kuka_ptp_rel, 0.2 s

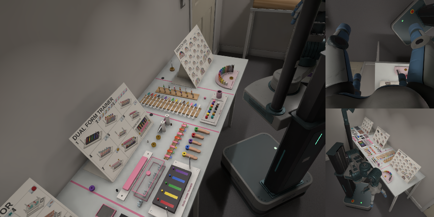R joints 74 -28 -2 92 -23 90 -112, 344 -357 1131, 0 0 -100, 0 100 0, 160, tips 0 -93 158, 93 0 158, 0 93 158, -93 0 158. Torso joints 582. Base. Camera -615 900 1721, 71 -20 -68, -36 -93 -10

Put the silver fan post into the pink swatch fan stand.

PTP_REL {A1 0.00, A2 0.03, A3 0.07, A4 -0.05, A5 0.00, A6 -0.01, A7 -0.03}
SET_base({forward 35.7, left 0.6, turn_left 2.06})
